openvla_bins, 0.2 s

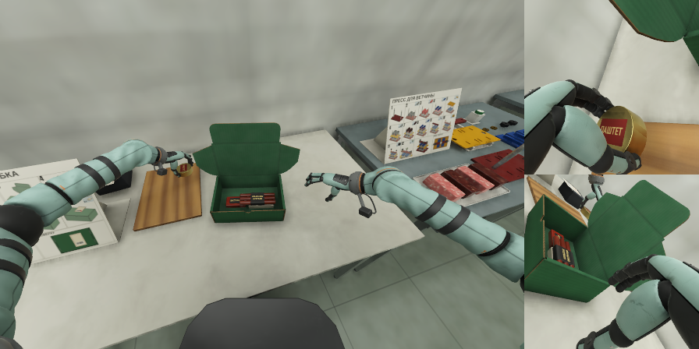R 186 55 583, -28 48 83, -77 -63 11, 70, tips 12 -3 105, 18 80 106, 3 81 105. L -316 -21 712, 3 62 78, -48 70 -53, 52, tips 13 -8 104, 18 -72 105, 3 -72 105. Base. Head 0 43. Camera 1410, 0 -67 -74

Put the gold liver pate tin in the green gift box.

128 128 128 128 128 128 223 128 128 128 128 128 128 128 128 128 131 141 93 127 123 123 118 128 128 128 128 128 128 128 128 128 128 128 128 128 128
